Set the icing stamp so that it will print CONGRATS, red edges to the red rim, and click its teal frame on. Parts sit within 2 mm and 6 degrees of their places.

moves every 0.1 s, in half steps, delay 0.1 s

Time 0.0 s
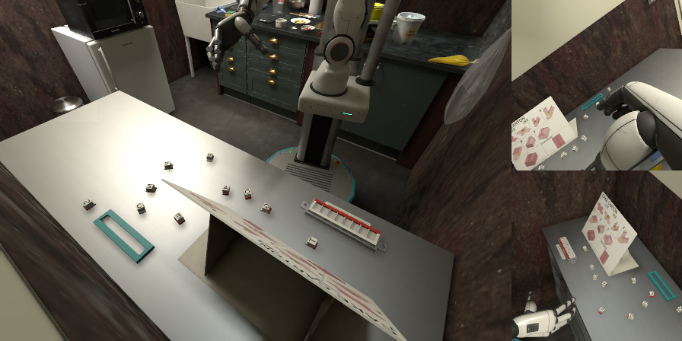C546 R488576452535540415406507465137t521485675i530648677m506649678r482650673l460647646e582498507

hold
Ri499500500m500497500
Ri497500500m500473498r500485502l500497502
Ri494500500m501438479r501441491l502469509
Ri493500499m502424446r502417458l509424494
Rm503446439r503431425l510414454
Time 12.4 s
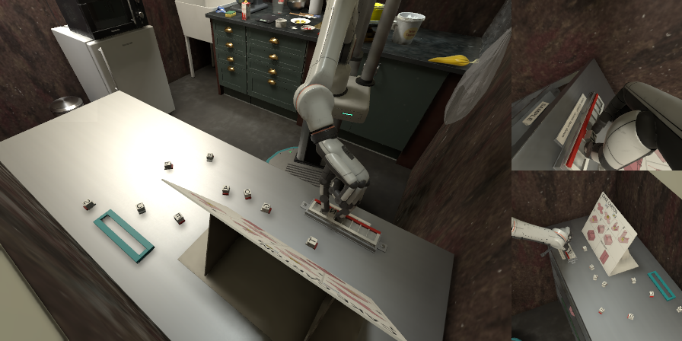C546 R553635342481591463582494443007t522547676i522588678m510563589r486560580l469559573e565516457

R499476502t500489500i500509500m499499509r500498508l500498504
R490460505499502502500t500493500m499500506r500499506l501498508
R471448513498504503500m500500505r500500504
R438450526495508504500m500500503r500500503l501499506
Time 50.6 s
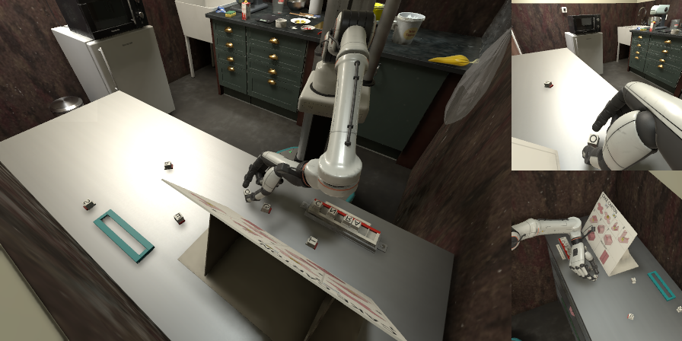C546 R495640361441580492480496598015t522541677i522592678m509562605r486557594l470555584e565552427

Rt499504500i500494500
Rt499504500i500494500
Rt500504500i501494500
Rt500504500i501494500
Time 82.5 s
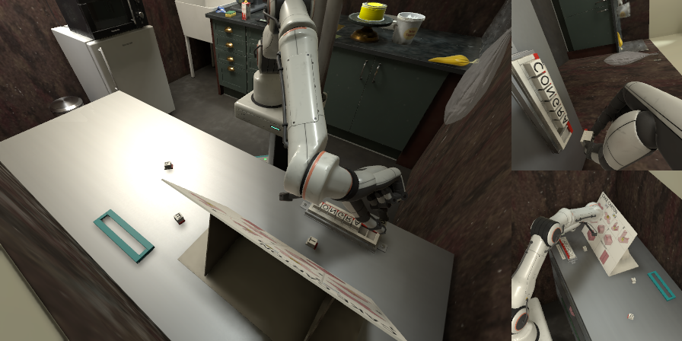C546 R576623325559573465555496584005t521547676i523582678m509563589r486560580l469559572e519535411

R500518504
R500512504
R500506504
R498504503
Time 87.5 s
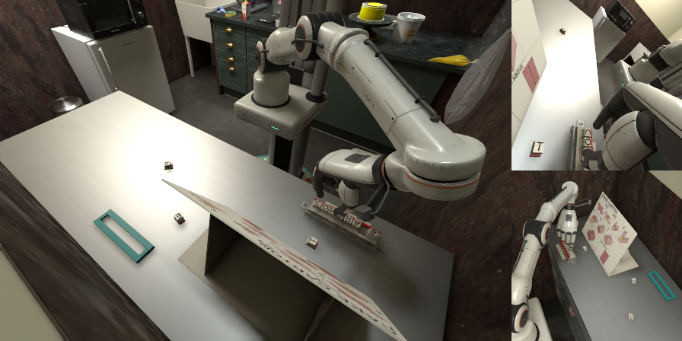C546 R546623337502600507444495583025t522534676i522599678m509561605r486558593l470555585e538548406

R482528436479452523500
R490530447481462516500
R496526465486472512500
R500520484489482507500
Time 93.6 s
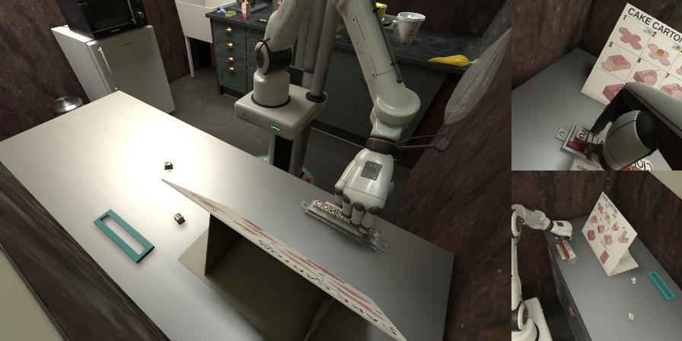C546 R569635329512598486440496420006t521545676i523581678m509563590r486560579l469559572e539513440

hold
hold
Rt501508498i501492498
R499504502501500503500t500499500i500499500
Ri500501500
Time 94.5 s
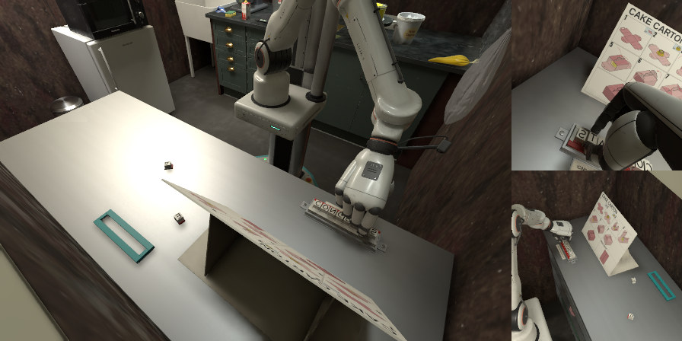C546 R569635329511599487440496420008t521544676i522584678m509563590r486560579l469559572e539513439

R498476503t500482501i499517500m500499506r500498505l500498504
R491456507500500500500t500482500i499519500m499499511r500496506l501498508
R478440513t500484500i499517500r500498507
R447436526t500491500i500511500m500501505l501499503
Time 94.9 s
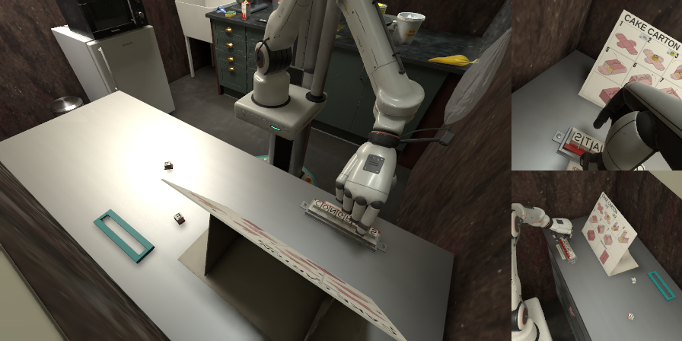C546 R568629329510599487440496420036t521526677i521603678m509562599r486557586l469556579e538512442

R416444543503500499500t500497500m500500503r500500506l500500502
R398456549t500501500m500499504r500500503l500500502
R394466548503500502500t500502500m500499504r500500503
R390474548l501500502
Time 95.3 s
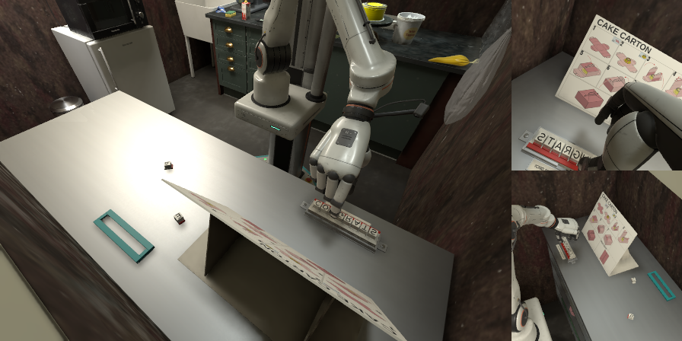C546 R550618338511599488440497420045t521521677i521611678m509562604r486557592l469556582e528504455

R391478546
R385480543r500500501l501499502
R386482539503500502500
R382486537
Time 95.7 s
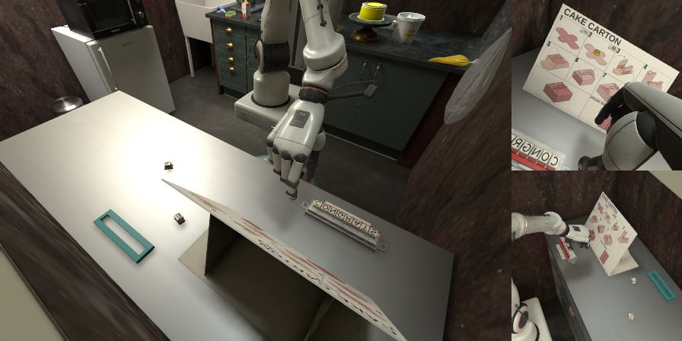C546 R526613348511599489440497420044t521521677i521611678m509562605r486557594l470555584e519499470

R384488533
R384490531
R381490527502500501500
R379494523
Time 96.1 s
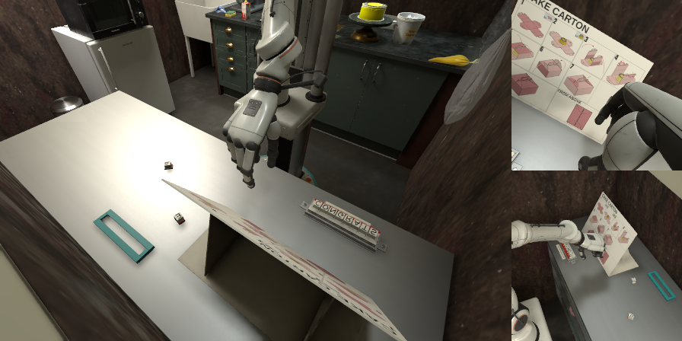C546 R501611355511599490441498420044t521521677i521611678m509562606r486557594l470555585e516499479

R379494519
R381496512
R382498506500500500500
R382502502498500499500
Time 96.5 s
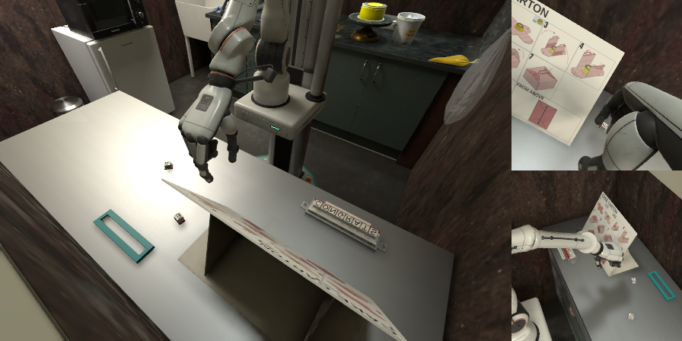C546 R475610358512599490441499420044t521521677i521611678m509562606r486557594l470555585e514499479

R383504497
R383508488498500499500
R384512479495500497500
R386516469493500496500
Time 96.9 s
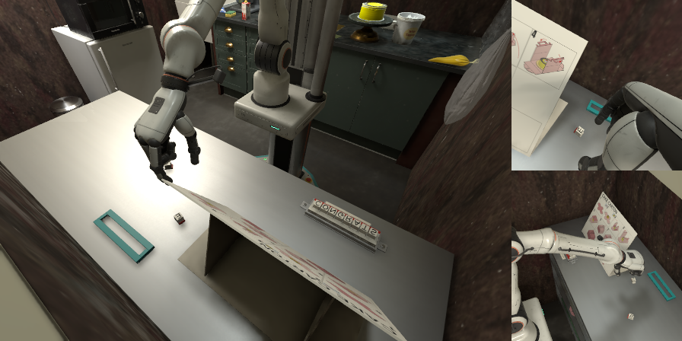C546 R449611355515598489441500419044t521521677i521611678m509562606r486557594l470555585e507500469

R388520461493502496500
R395526449492502493500
R406534439489500491500
R417546432487500490500
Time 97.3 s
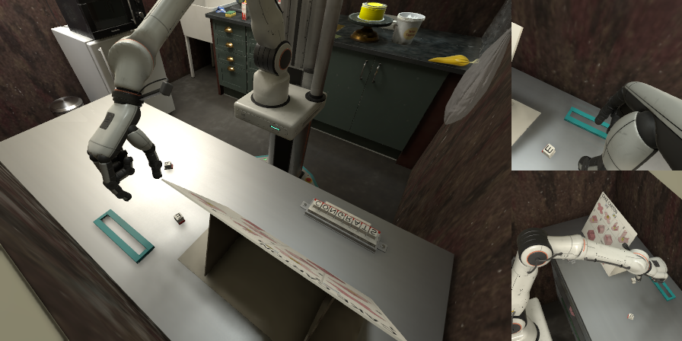C546 R425616345520597484441499420044t521522677i521611678m509562606r486557594l470555585e491507454

R433558429487500487500
R454564440485500486500
R475562460486502489500
R493546477490502494500
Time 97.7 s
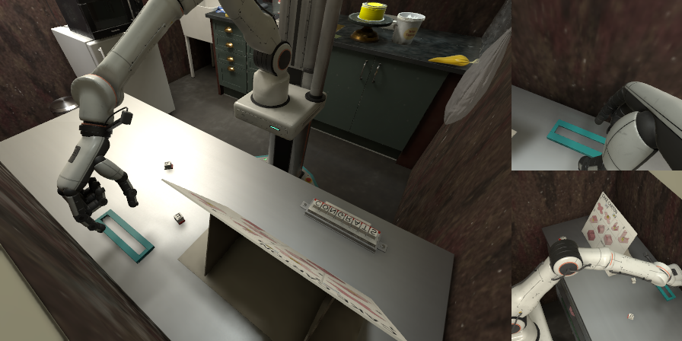C546 R412629331531592477441499419044t521522677i521611678m509562606r486557594l470555585e473522441

R500532488494502499500
R505516496496502500500
hold
R502500501
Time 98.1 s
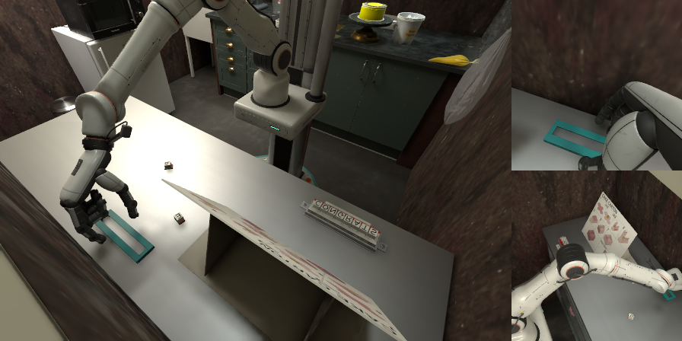C546 R411635329533591473440498420044t521522677i521611678m509562606r486557594l470555585e469527437

hold
hold
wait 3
R504498500
hold
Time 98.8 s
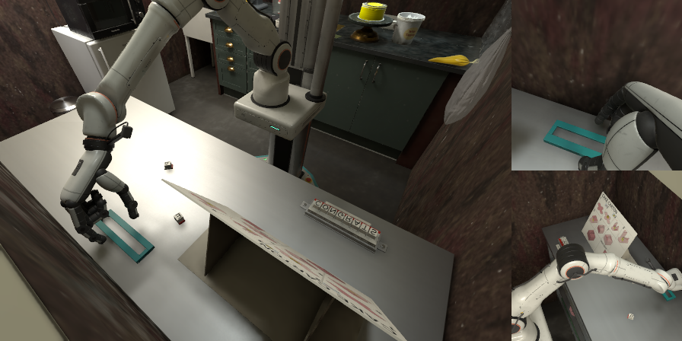C546 R411635329532591473440497420044t521522677i521611678m509562606r486557594l470555585e469527437

hold
hold
R500510500
R498524499
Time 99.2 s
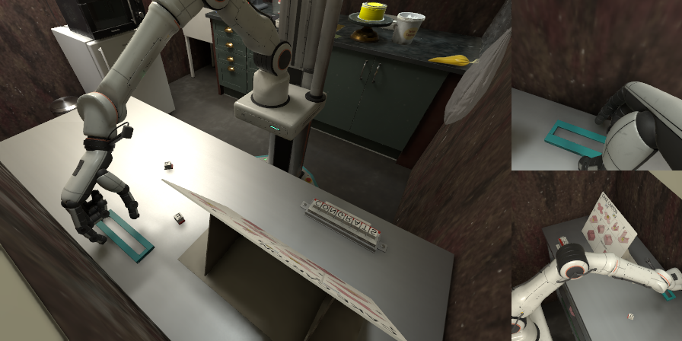C546 R412635328532591473440497420044t521522677i521611678m509562606r486557594l470555585e469527437

R500530500
R500526500
R502516501
R501508503
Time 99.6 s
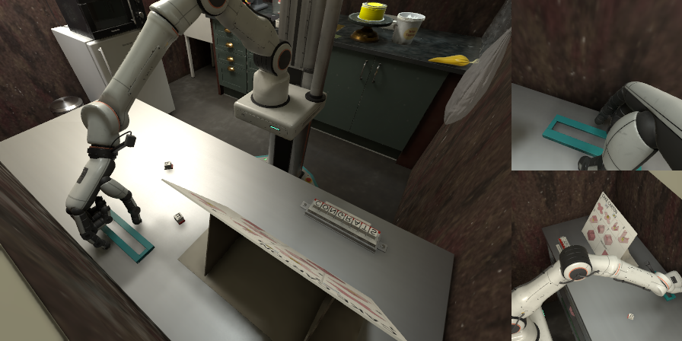C546 R411641328533591473440497420044t522521677i521611678m509562606r486557594l470555585e468530435

R502510501
R502508501
hold
Rt498500500
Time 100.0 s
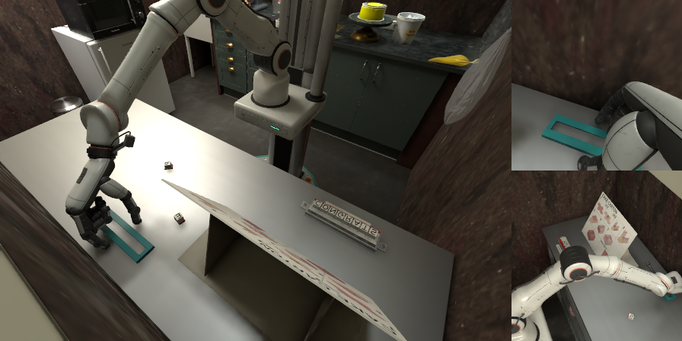C546 R411641328533591473440498420044t523522677i521611678m509562606r486557594l470555585e467530435

Rt498503500i500497500
Rt498509500i500492500
Rt499512500i500488500
Rt499512500i500488500
Rt498512500i500494500
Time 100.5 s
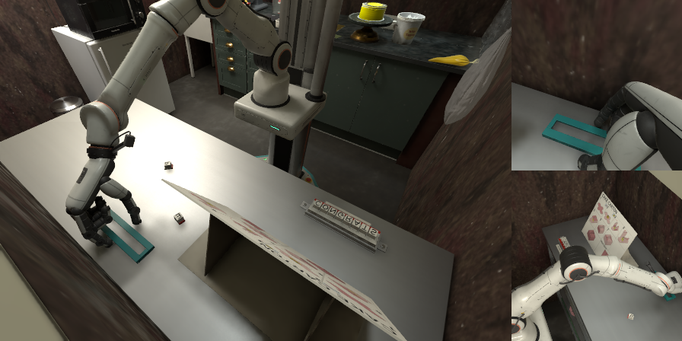C546 R411641328533591474440498420036t523525677i522604678m509562606r486557594l470555585e467530435

Rt498500500i500499500
Rt497503499i500496499m500500499r500500499l500500499
Rt497505499i500494499m500500496r500500496l500500497
Rt497506499i500493499m500499495l501500496
Rm500500495r500500496l501501496
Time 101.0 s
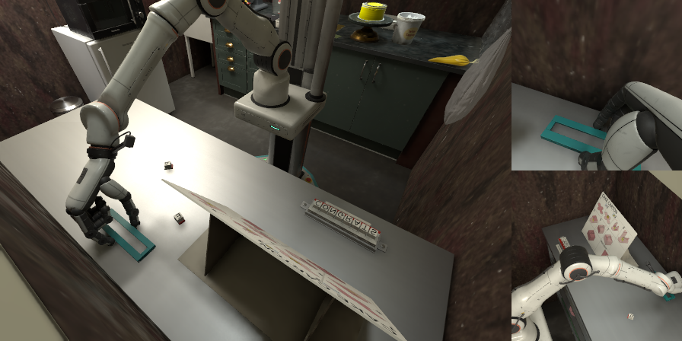C546 R411641328533591473440498420031t524528677i522598678m509562604r486557593l470555583e467530435

Rt498507499m500500495r500500496l501501496
Rm500500496r500500496
Rm500500496r499501496l500501497
hold
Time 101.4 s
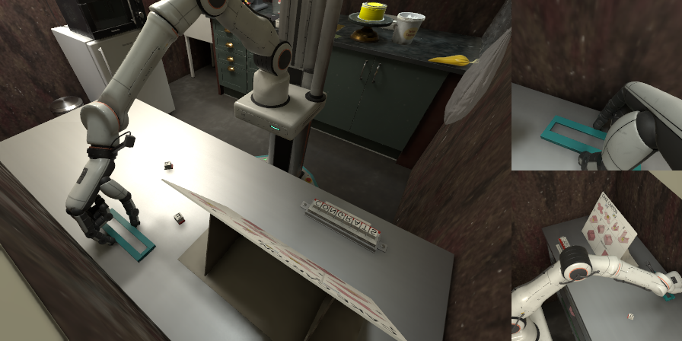C546 R411641328533590473440498420030t524528677i521598678m509561597r486557587l470556578e467530435

Rm500501498r499502498l500501498
R500508507499496502500
R499508513499494502500
R495506525499490502500
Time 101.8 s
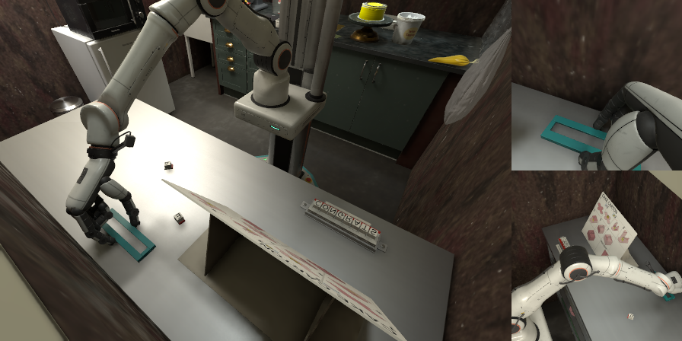C546 R411641328533591474441498419030t525529677i521598678m509562594r486558584l469558576e467531435

R490506536499484502500
R487506546500480500500
R487508553500476500500t495505499r500501499
R488508556500474500500
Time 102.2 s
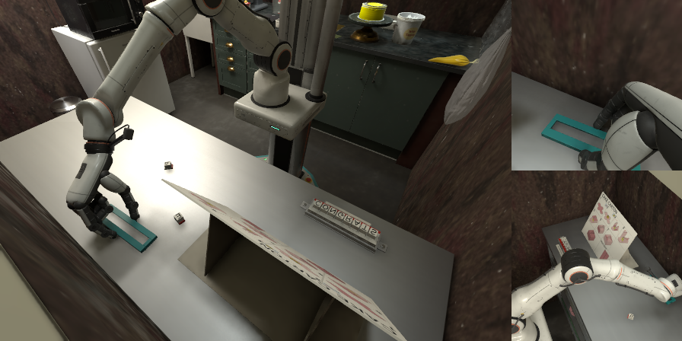C546 R409641335535591477450497414029t525530677i521599678m509562594r486559584l469558576e464531438

R485508556500474500500
R486508550500478500500
R490508543501482498500
R494508534501484498500
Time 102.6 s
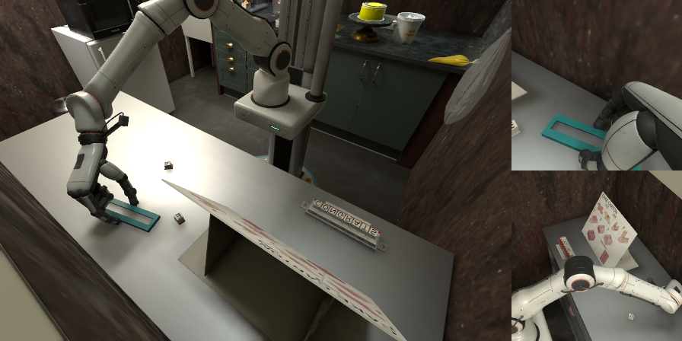C546 R406641345539591482465497406029t525531676i521600679m509562594r486559584l469558576e459533441

R497508524500488500500
R498508515
R500508507502498501500t495503500
R501508505
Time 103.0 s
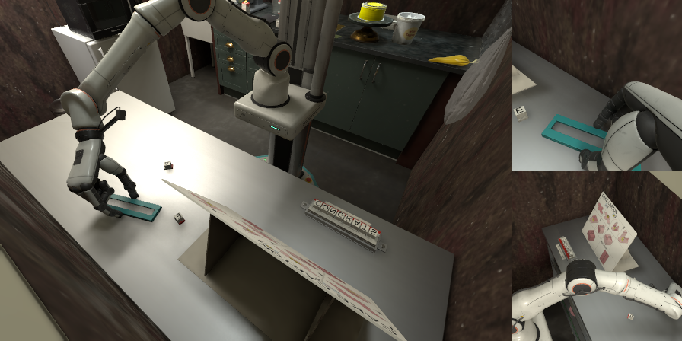C546 R405641350540590485473497404029t525531676i521600679m509562594r486559584l469558576e457535443

hold
Rt496502500i501494499
Rt499501500i501498500
R502508504501500503500t500499500i500501500
Rt500498500i500501500
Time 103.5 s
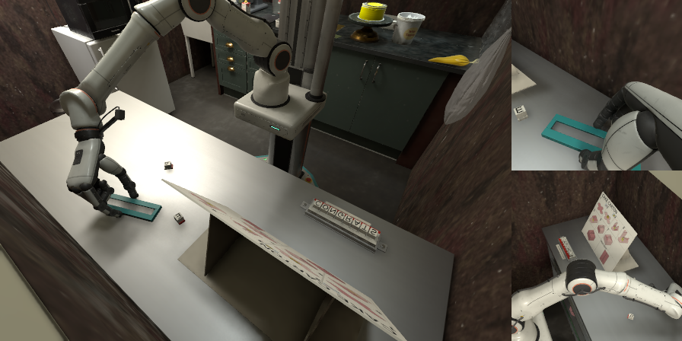C546 R405641350540591486473497404029t525531677i522601679m509562594r486559584l469558576e457535442

Rt499497500i499501500
R504506505t499496500i500502500
R504502505t498492500i500507500m500500502r500499502l500500501
R502494504t496486500i500512499m500499506r500499503l500500504
R502478501t495485500i500512499m500499508l500500504
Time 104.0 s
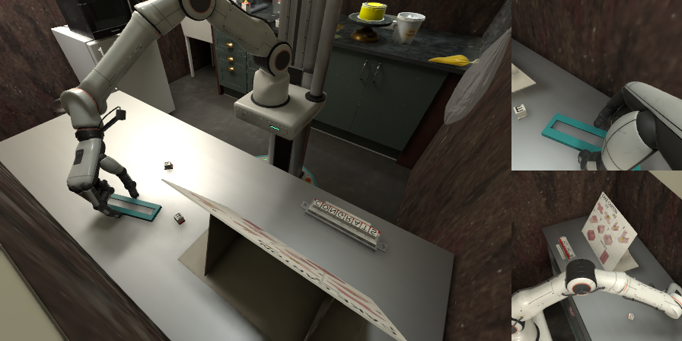C546 R405641350539591486473497404033t526529676i521604679m509562595r486559584l469558576e457534443

R503450499501500505500t496491500i500504500m500500507r500500503l500500504
R503424495502500513500t499501500i500498500m500501505r500500503
R502402480507500527500t500506500r500500503l500500502
R501390468513500540500r500500503l501500502
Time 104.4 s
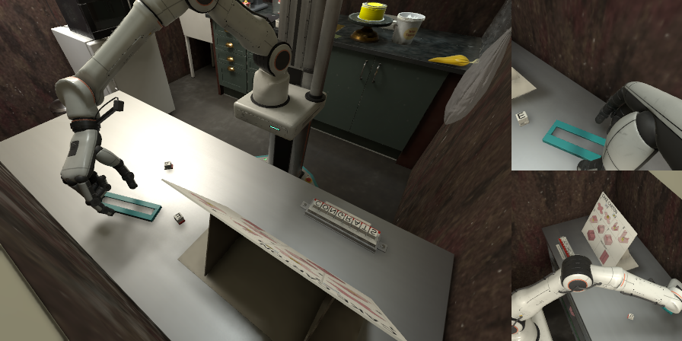C546 R405632350535593487473497404050t521516676i521613678m509562604r486558588l469557581e461529444

R503404460516500554500r500500503
R505432464518500560500r500500503l501499501
R509462473515500556500r500499502l500499501
R511482486512500549500r500499502l500499501
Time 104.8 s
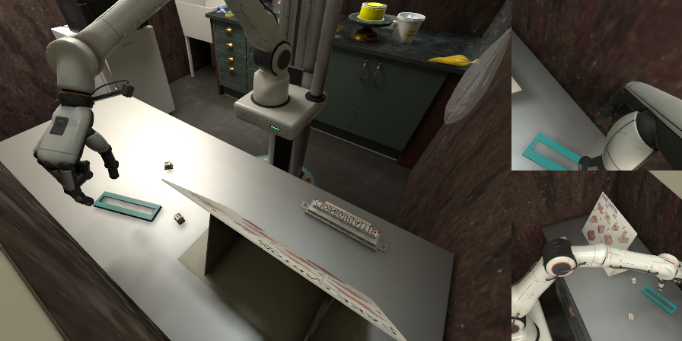C546 R404613343500600498473498404044t521521676i521611678m509562605r486558592l469557583e477517445

R511496493511500544500l501499501
R511500497509500536500l501499501
R511506502507498527500
R509510508507498523500
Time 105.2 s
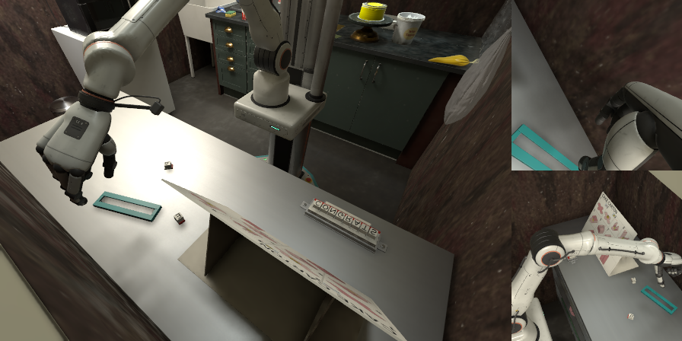C546 R404611341469595506473497404044t521522676i521611678m509562605r486557594l470556584e487512446

R509510508505500522500
R508510507505500519500
R509512508506500517500
R508514510506502517500
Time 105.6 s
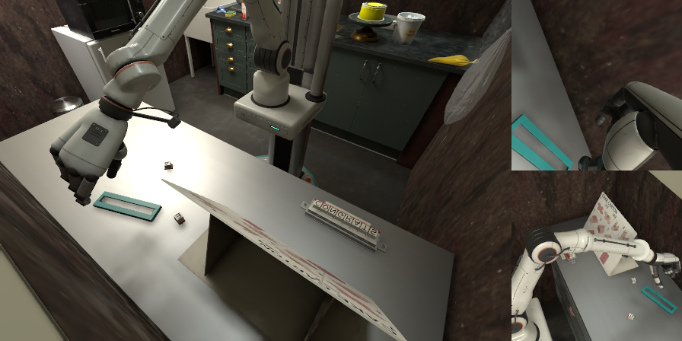C546 R405613343454588510475497403044t521522676i521611678m509562605r486557594l470555584e490511446

R508516510504500516500
R507518511504500516500
R509520512504500516500
R510528511506500517500
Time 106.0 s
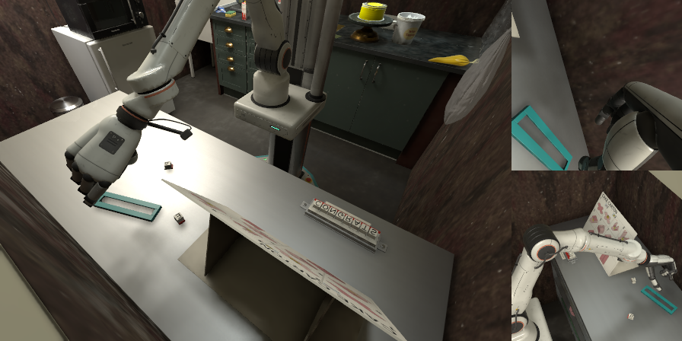C546 R406617345444582513474498403044t521522676i521611678m509562605r486557594l470555584e493510445

R508534514505500519500
R509538512505500519500
R509550512505500519500
R510564511505500519500
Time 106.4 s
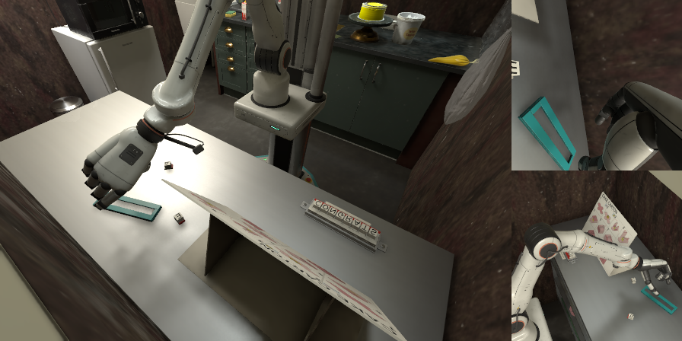C546 R407624348433573516475498403044t521522676i521611678m509562605r486557594l470555584e494512442

R507554509504500516500
R504532505
R502514504
hold
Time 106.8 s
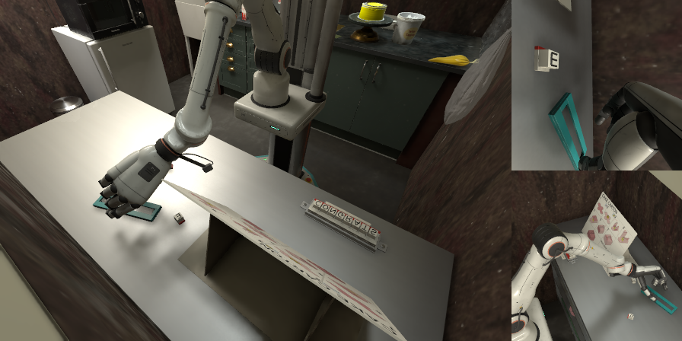C546 R408634349426565518475498403044t521522676i521611678m509562605r486557594l470555584e492516435

hold
hold
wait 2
R498498503
hold
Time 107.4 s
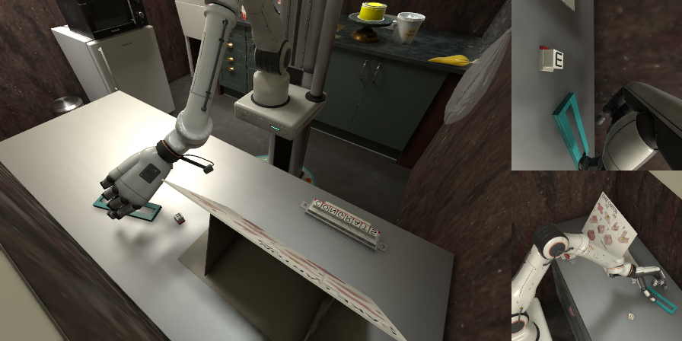C546 R408635349426565518475498403044t521522676i521611678m509562605r486557594l470555584e492517435

hold
hold
R500512507
R501526510499498502500
R499532509
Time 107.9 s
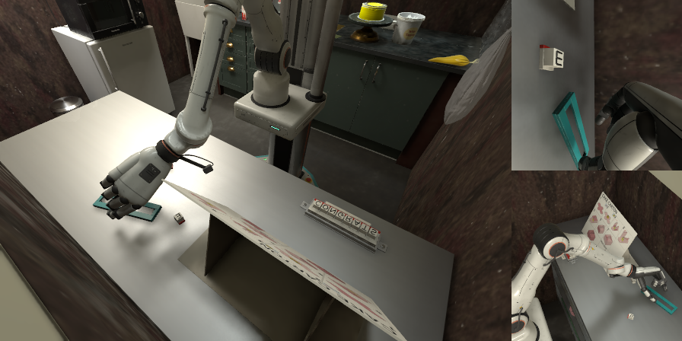C546 R408636350426565518475498403044t521522676i521611678m509562605r486557594l470555584e492517435

R500528504
R500520504
R501512503
R501506503
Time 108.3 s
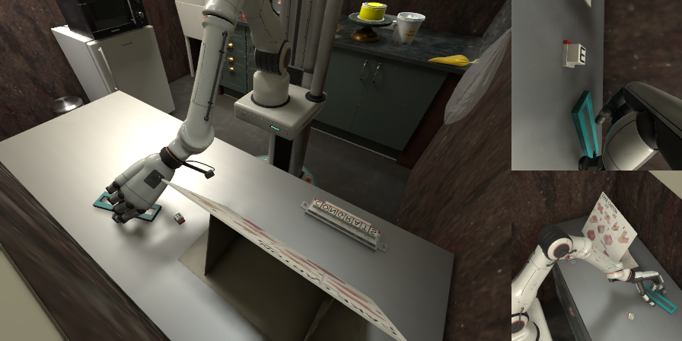C546 R408642351425564517475498403044t520522676i521611678m509562605r486557594l470555584e490519432

R501506503500500500500
Rt504500500
R499504502
Rt506499501
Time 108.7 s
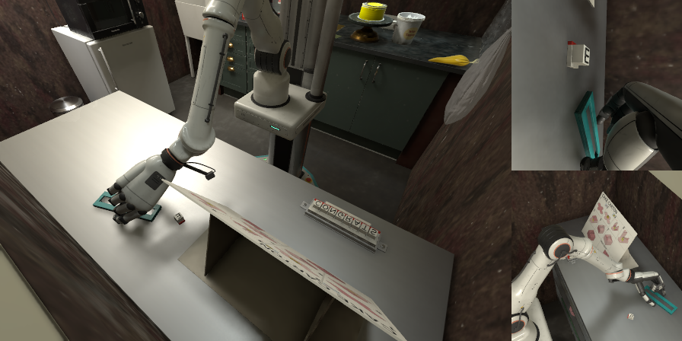C546 R408643351425564518475498403044t518522676i521611678m509562605r486557594l470555584e490520431

hold
Rt505503501i500497500
Rt504509500i500492500
Rt504513500i501488500
Rt504514500i501488500
Rt504502500i501498500
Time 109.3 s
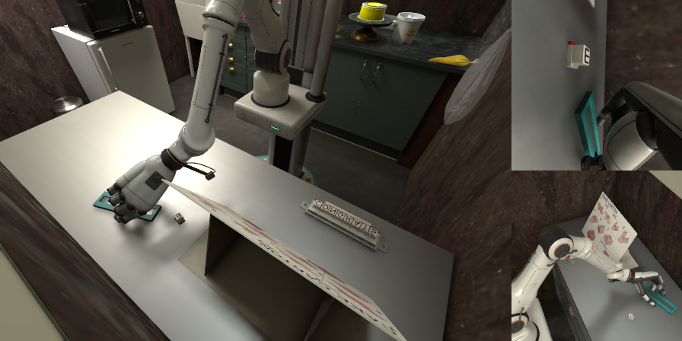C546 R408643351425564518475498403036t518527677i521605678m509562605r486557594l470555584e490520431

Rt504504499i501495499m500500498r500500498l500500499
Rt504507499i501492499m500499495r500500496l501500496
Rt504507499r500500496l501501496
Rt504508499i501492499m500500495r500500496l501501496
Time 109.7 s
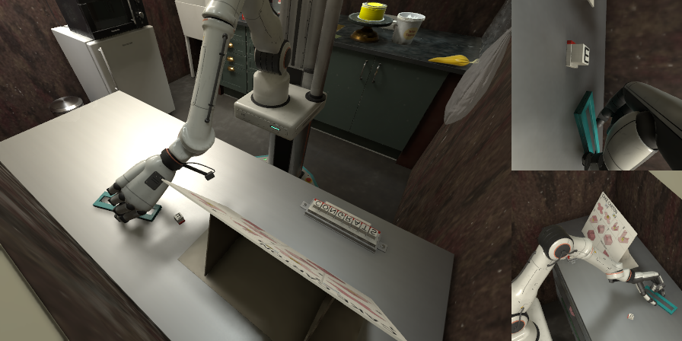C546 R408643351425564518475498403030t518530676i521602678m509562603r486557592l470555583e490520431

Rt504508499i501492498m500500495r500500496l501501496
hold
Rt504508499i501492499m500500496r500501496l500501497
Rm500500496r500501496l500501497
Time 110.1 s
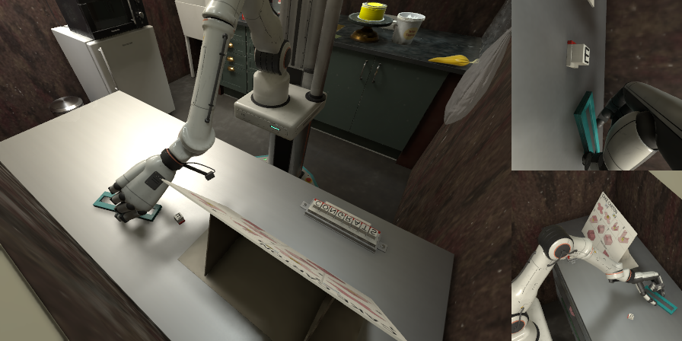C546 R408643351425564518475498403029t518531676i521601678m509562596r486557587l470557578e490520431

hold
R500502504m500501496r499501496l500501497
hold
R501498503
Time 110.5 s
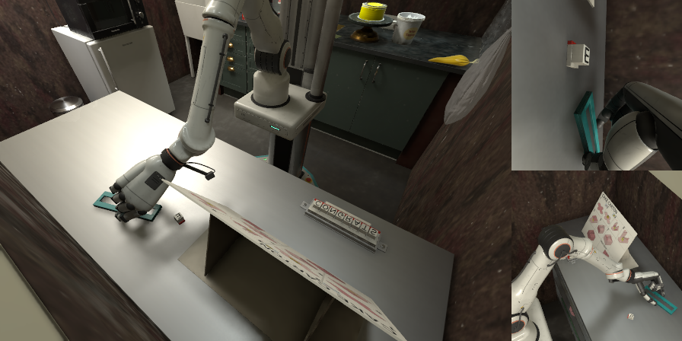C546 R408643351425564517476498403029t518531676i521601678m509562592r486558583l470558574e490520431

R501492503m500502499r500502498l500501499
R501484503
R501476503498502499500
R501460503498508492500t500509499r499502499
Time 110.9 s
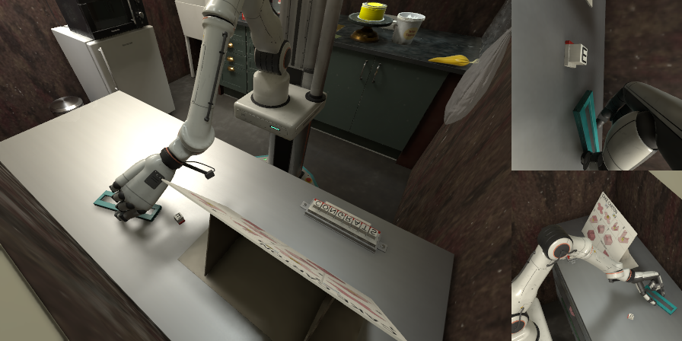C546 R408642351425564518475498403031t521531676i521600678m509564589r486560580l469559572e490519432

R502448501497516486500
R509442501493524480500
R519446504491528476500
R526446504488532474500t499508499
